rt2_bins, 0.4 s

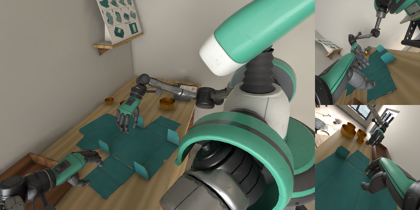R 494 13 124, -1 14 -99, -2 99 14, 36, tips 15 22 124, 21 73 126, 4 73 125, -13 73 122, -28 74 109. L 445 259 120, -2 -53 -85, 4 84 -53, 52, tips 15 -12 125, 21 -79 126, 4 -79 125, -13 -80 122, -27 -81 109. Base. Camera 37 463 628, 48 -70 -52, -83 -56 -1

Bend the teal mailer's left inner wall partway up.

0 171 186 118 124 127 133 184 127 126 129 128 125 128 128 124 128 128 127 128 128 127 128 153 141 115 111 130 128 141 128 123 128 128 128 128 128 128 128 128 128 128 128 128 128 128 128 128
